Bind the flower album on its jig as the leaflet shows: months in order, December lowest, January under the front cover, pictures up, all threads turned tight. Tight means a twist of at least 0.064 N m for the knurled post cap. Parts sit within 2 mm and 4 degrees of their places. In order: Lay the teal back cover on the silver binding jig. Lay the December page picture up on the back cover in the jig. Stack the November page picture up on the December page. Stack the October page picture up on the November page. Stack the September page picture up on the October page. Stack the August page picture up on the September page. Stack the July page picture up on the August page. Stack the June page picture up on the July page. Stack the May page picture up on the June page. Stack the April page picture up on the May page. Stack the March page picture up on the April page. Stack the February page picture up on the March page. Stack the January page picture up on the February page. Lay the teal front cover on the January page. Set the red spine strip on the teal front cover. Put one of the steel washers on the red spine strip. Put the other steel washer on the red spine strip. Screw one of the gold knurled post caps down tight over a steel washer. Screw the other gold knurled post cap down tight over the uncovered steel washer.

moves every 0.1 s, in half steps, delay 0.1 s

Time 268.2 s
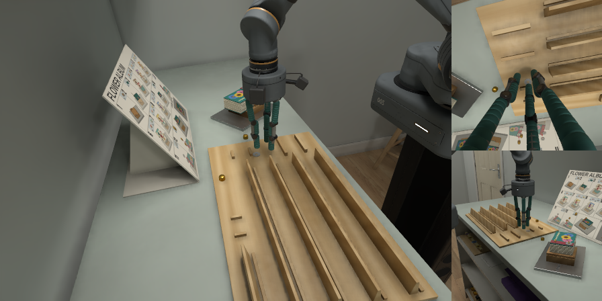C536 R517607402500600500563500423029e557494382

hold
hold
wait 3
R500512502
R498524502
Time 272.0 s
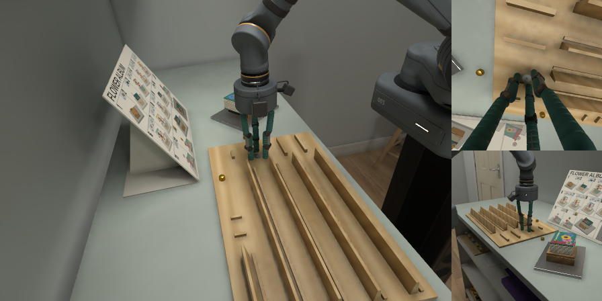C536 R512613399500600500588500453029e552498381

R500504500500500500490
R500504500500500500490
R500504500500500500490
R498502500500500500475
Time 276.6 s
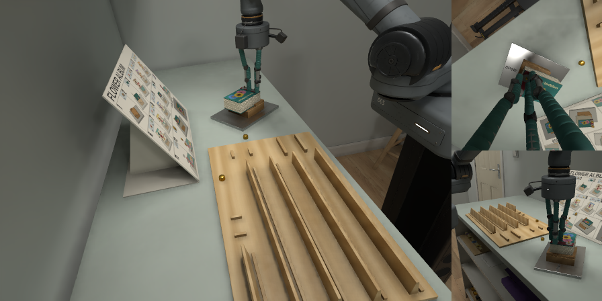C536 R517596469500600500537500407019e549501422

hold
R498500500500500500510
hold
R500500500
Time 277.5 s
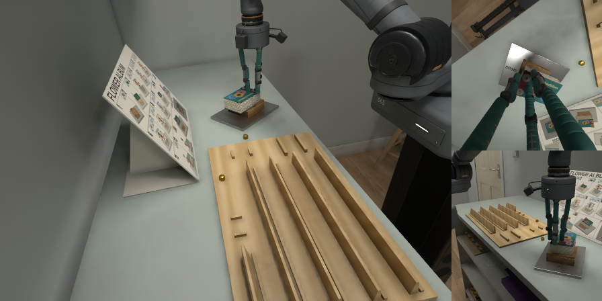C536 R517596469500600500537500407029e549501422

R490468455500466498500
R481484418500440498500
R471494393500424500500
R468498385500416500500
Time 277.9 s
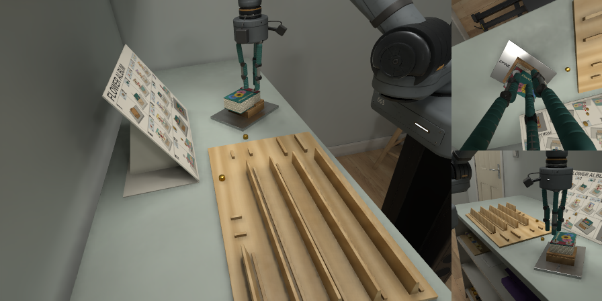C536 R515590460500600500559500419029e550496414

R470500385500414500500
R471506389500418498500
R476536410500434498500e492510453
R484568440498456500500e485530476
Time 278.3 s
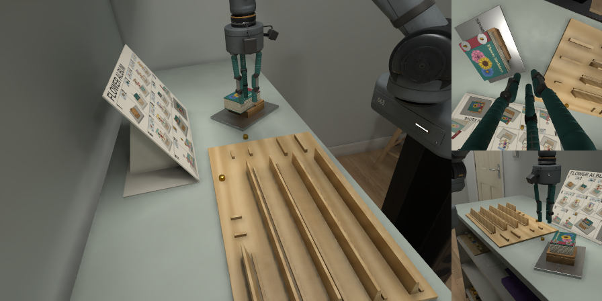C536 R507591432500600501597500476029e549493396

R492576471498478500500
R497564494
R500546500
R500528500
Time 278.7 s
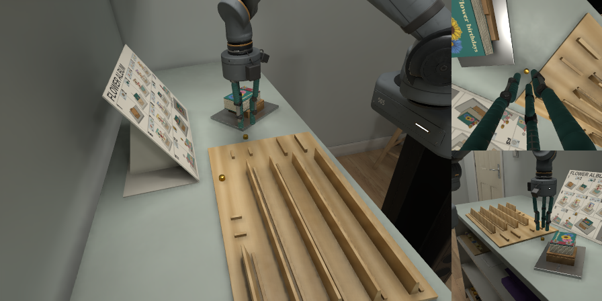C536 R506604426500600500600500491029e546498397

R500512500
hold
R500500502
hold
hold
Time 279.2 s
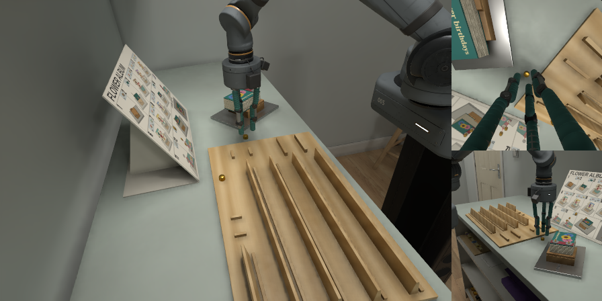C536 R506608427500600500600500490029e546500397

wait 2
R500512500500500500496
R500522500
R500524500
R500520500
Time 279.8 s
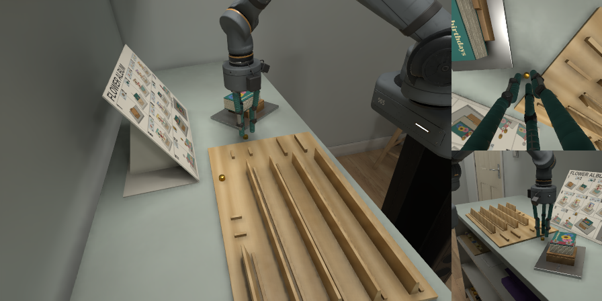C536 R506611427500600500600500490025e545501398

R500516500
R500514500
hold
R500502500
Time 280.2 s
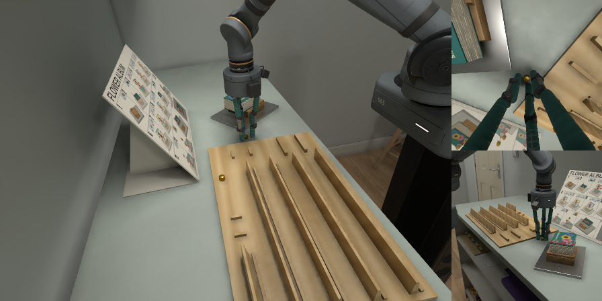C536 R506614427500600500600500490025e544503399

hold
R500500500500500500475
hold
hold
hold
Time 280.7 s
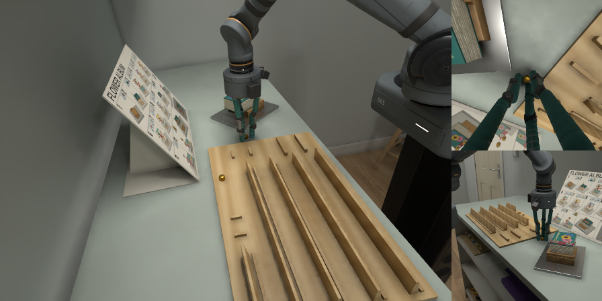C536 R506615427500600500600500490021e544503399

hold
hold
hold
hold
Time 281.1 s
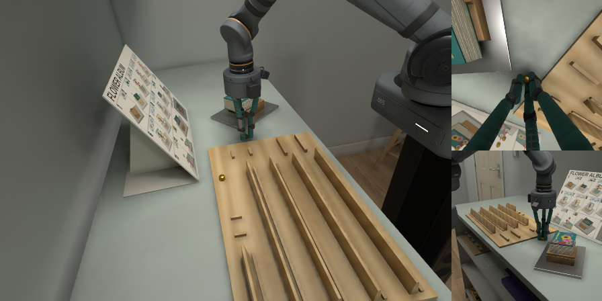C536 R506615427500600500600500490015e544503399

hold
hold
R500480500
R500456500
R502430500
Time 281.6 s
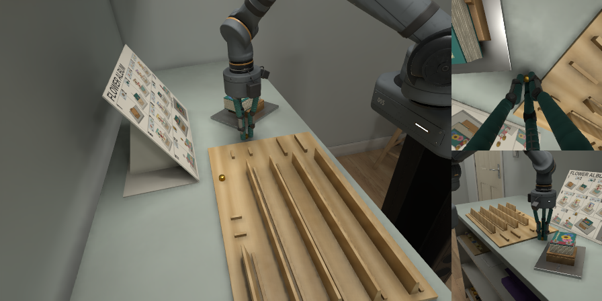C536 R506613427500600500600500490014e544503398

R503414506
R502408528500494498500
R503414554500488498500
R506442586498484498500
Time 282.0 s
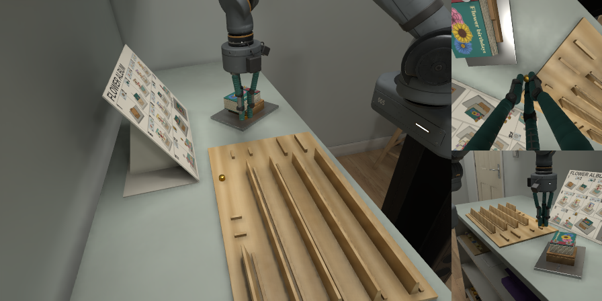C536 R506596429500600501600500492014e549494396

R506472608498480498500
R506486618498476500500e486520577
R507490614500476502500
R508490592502482502500
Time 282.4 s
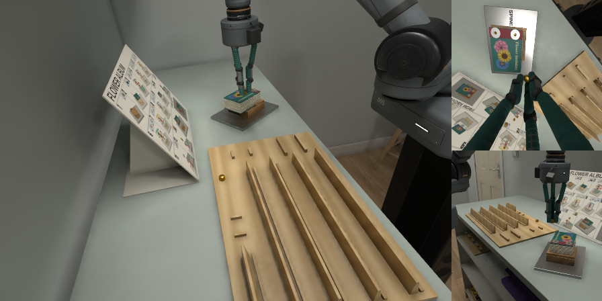C536 R507587450501600499600499507014e547494410

R505492568502488500500e492500547
R502496556502490500500e491476554
R501496554500488502500e498460563
R504498558500488502500e507462570
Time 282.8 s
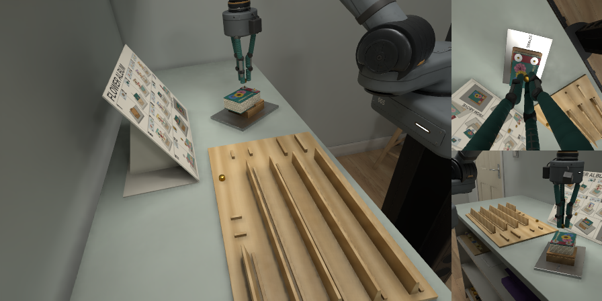C536 R509585467501600500598499518014e544493423

R507500550500490502500e509478563
R506510527e507494537
R501516506
hold
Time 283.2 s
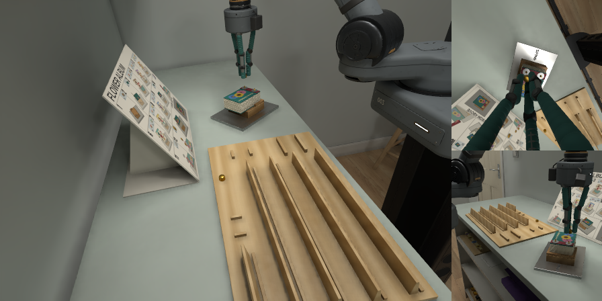C536 R510586477500600500597500525014e546488435

hold
hold
hold
hold
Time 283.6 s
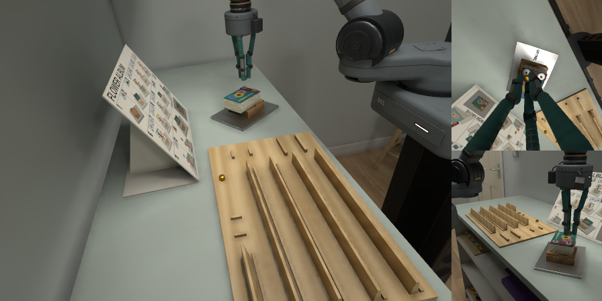C536 R510587477500600500597500525014e546489435

hold
hold
R500516502
R498530502500502500500
R498528500
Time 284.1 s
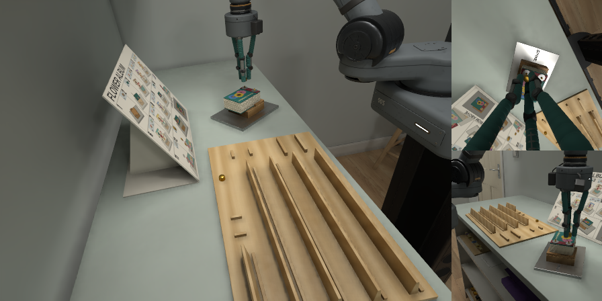C536 R510589477500600500597500525014e545489435

R498518500500502500500
R500512500
R500510500
R500508500
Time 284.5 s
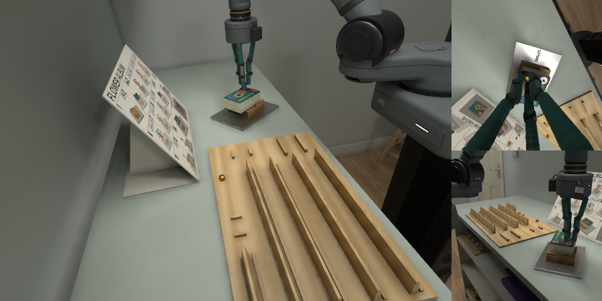C536 R510593477500600500597500523014e544491436

hold
R500502500
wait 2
R500502500500546500500
R500502500500592500500
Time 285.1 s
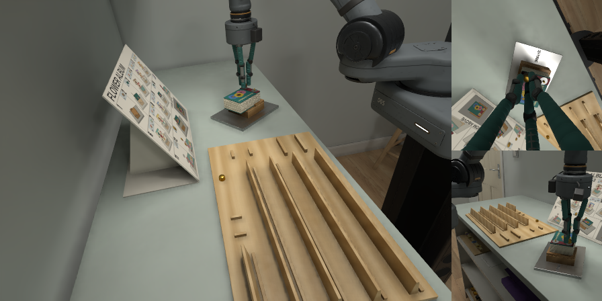C536 R510594477500600500598500519014e544491436

R500502500500608500500
R500502500500610500500
R500502500500610500500
R500502500500610500500
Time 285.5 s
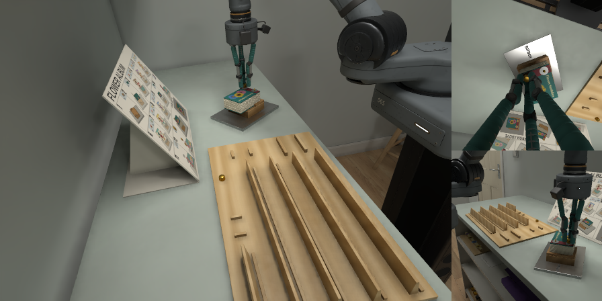C536 R510594477500600500587500451014e543492435

R500502500500610500500
R500502500500612502500
R500502500500612502500
R500502500500610500500
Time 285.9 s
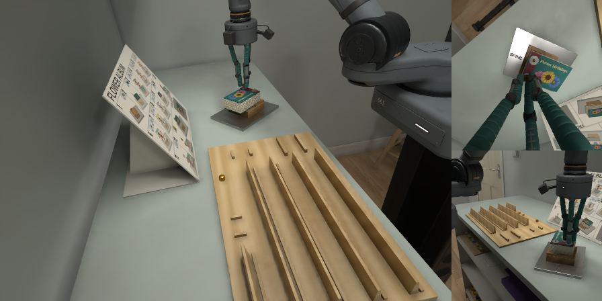C536 R510594477500600500523500403014e543494434

R500502500498610500500
R500502500500610502500e499514492
R500502500500610500500
R500502500500610500500
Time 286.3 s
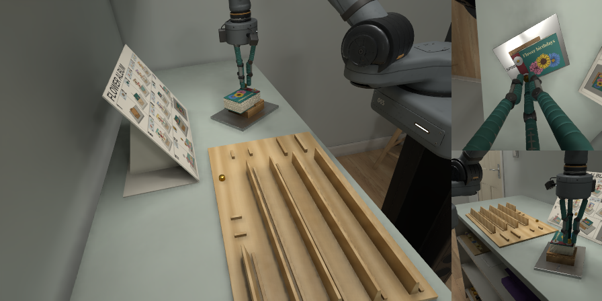C536 R510594477500600500444500417014e543496433

R500502500500610502500
R500502500500610502500
R500502500500610500500
R498500500500610500500
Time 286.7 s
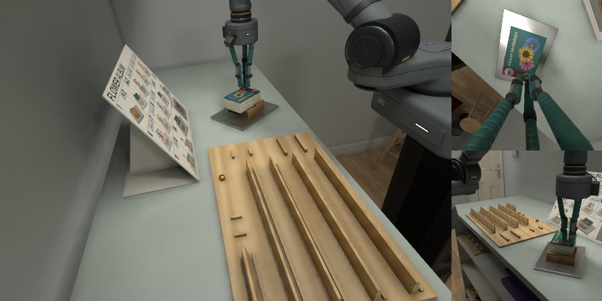C536 R510594477500600500401500485014e543498432

R500500500500610500500
R500500500500610500500
R500500500500608500500
R500500500500608500500e501514494
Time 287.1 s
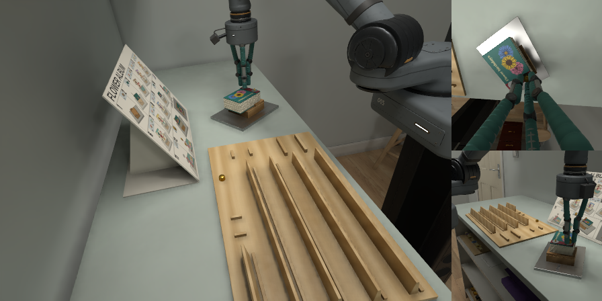C536 R510594477500600500429500571014e542500431

R500500500500610500500
R500500500500610500500
R500500500500608500500
R500500500500608500500
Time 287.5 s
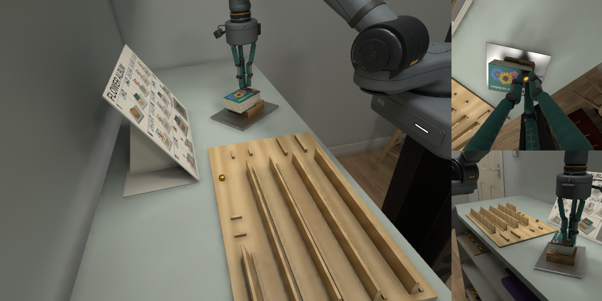C536 R510594477500600500494500600014e543502430

R498500500500608500500
R498500500500606500500
R500500500500586500500
R500500500500564500500
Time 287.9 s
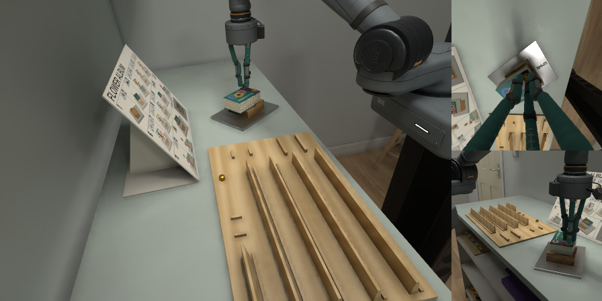C536 R510594477500600500568500573014e543504430

R500500500500554500500
R500500500500550500500e501530494
R500500500500534500500e503536492
hold
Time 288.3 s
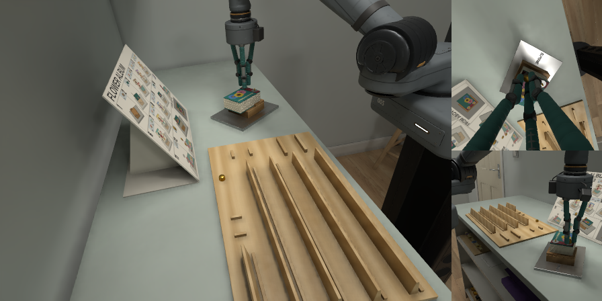C536 R510594477500600499593500537014e543507429

hold
R500500500500500500500
R500500500
R500500500502500500510
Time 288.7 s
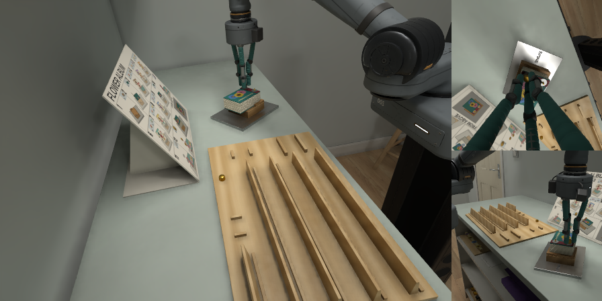C536 R510594477500600500595500531014e543509429

R500500500500500500508
hold
hold
R500500500500498500500
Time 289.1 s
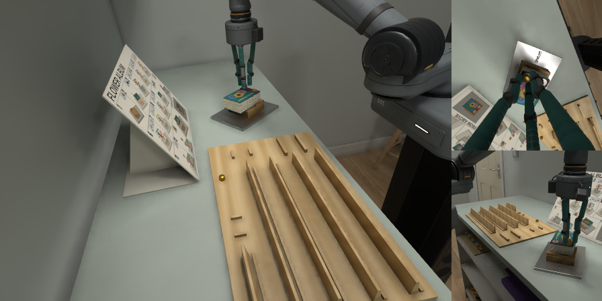C536 R510594477500600500595500531022e543509428

R500500500500464500500
R500500500500418500500
R500500500500394500500
R500500500500390500500
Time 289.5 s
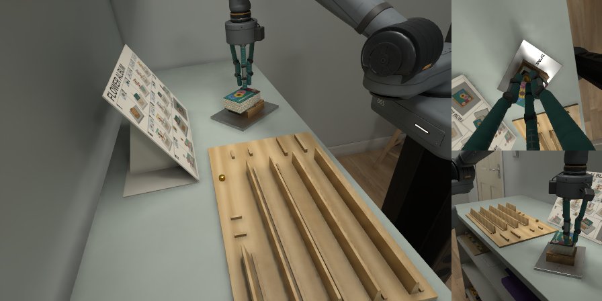C536 R510594477500600500582500558022e543508429

R500500500500390500500
R500500500500390500500
R500500500500390500500e500494500
R500500500500390500500
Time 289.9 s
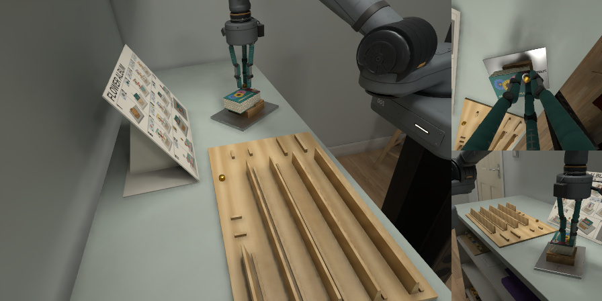C536 R510594477500600500502500600022e543505429

R500500500500390500500
R500500500500390500500
R500500500500390500500
R500500500500390500500
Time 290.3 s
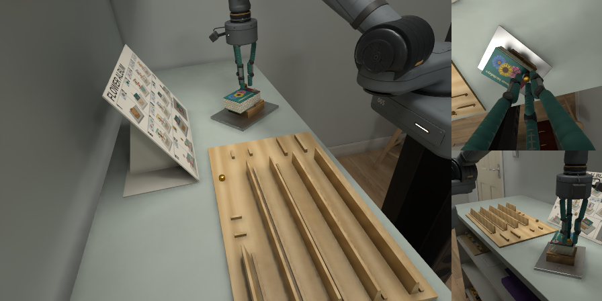C536 R510594477500600500435500576022e543503430

R500500500498390500500
R500500500498392500500
R500500500500390500500e500498500
R500500500500390500500
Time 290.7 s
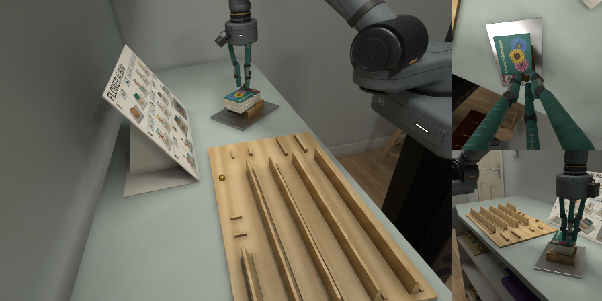C536 R510594477500600500400500503022e543501431

R500500500500390500500
R500500500500390500500
R500500500500390500500
R500500500500390500500
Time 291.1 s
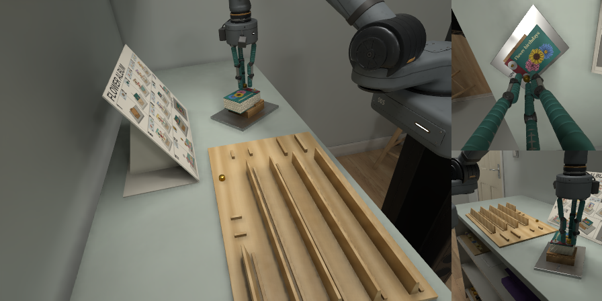C536 R510594477500600500431500428022e543499431

R500500500500390500500
R500500500500390500500
R500500500500390498500
R500500500500390498500
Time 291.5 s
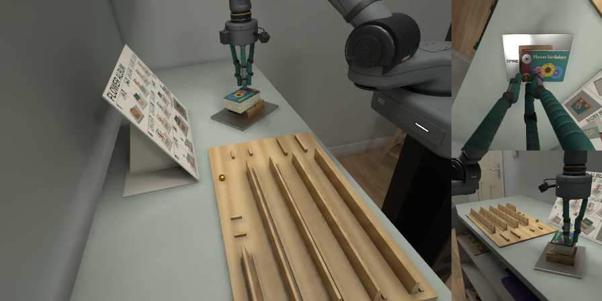C536 R510594477500600500507500400023e543497432

R500500500500390500500
R500500500500390500500e502494502
R500500500500390500500
R500500500500392500500
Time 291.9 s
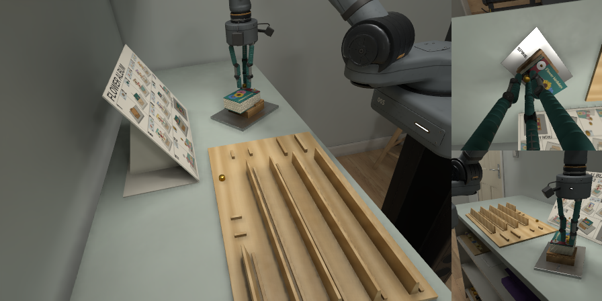C536 R510594477500600500578500438022e543495433

R500500500500414500500
R500500500500442500500
R500500500500456500500
R500500500500458500500
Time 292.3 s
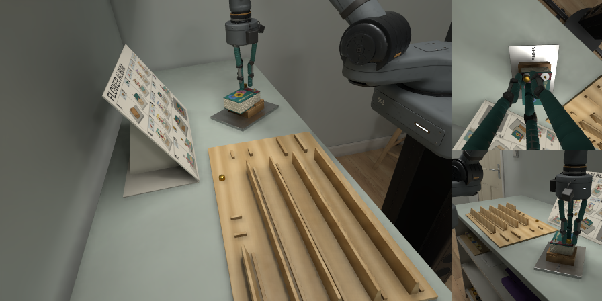C536 R510594477500600500600500498022e543494434

R500500500500458500500
R500500500500468500477e502488512
hold
hold
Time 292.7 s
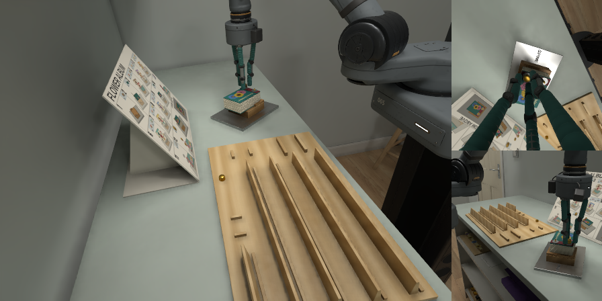C536 R510594477500600500596500527022e543492435

hold
R500498498500500500500
hold
hold
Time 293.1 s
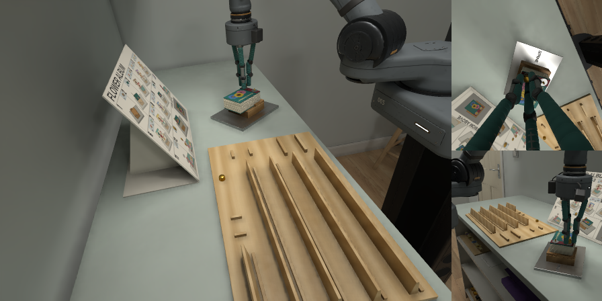C536 R510594477500600500596500528015e543492436

hold
R500500500500526500500
R500500500500570500500
R500500500500600500500
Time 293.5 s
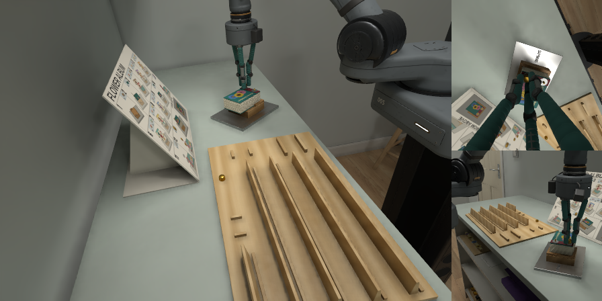C536 R510594477500600500598500521014e543492436

R500500500500608500500
R500500500500608500500
R500500500500610500500
R500500500500610500500
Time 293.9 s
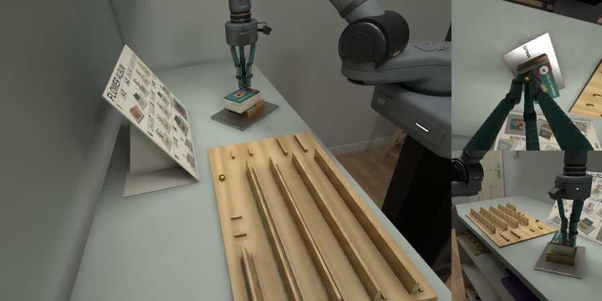C536 R510594477500600500578500437014e543493434

R500498500500610500500
R500500500500610500500
R500500500500610502500
R500498500500610502500
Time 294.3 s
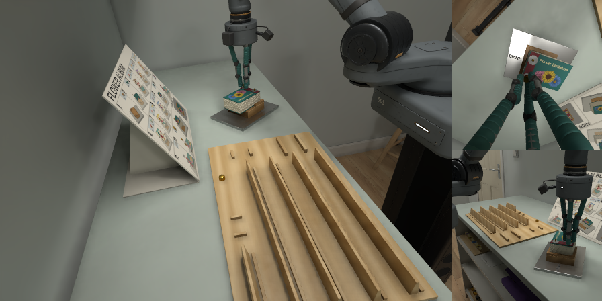C536 R510594477501600500516500401014e542495434

R500498500500610500500
R500500500500610500500
R500500500500610502500
R500498500500610502500e501516492
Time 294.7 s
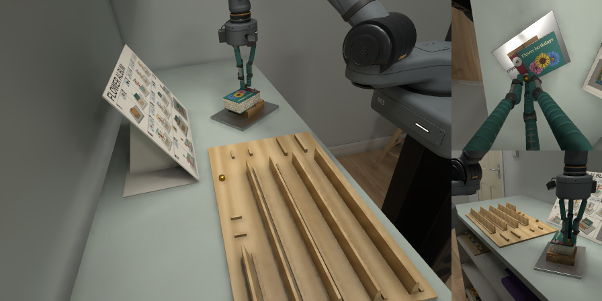C536 R510594477500600500438500422014e542496433

R500498500500610500500
R500500500500610500500
R500500500500610500500
R500500500500610502500
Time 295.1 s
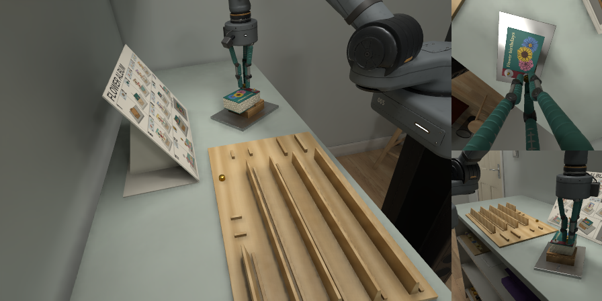C536 R510594477500600500400500493014e542499431

R500498500500610500500
R498498500500610500500
R498500500500610500500
R500498500500610500500
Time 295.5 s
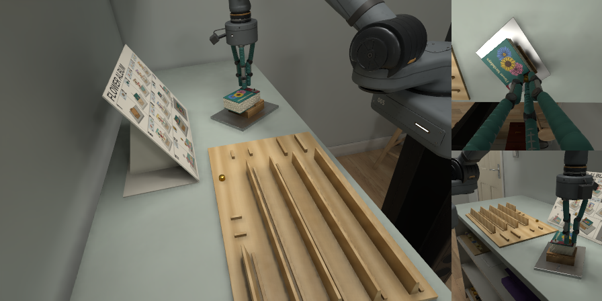C536 R510594477500600500428500569014e542501431

R500498500500610500500
R500498500500610500500
R500498500500610500500
R500498500500610500500
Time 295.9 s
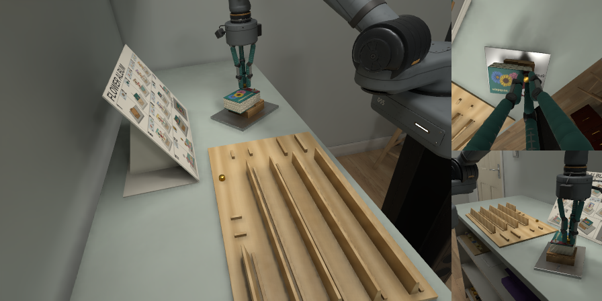C536 R510594477500600500513500599014e543503430

R500498500500610500500
R500498500500600500500e501512496
R500500500500580500500
R500500500500564500500
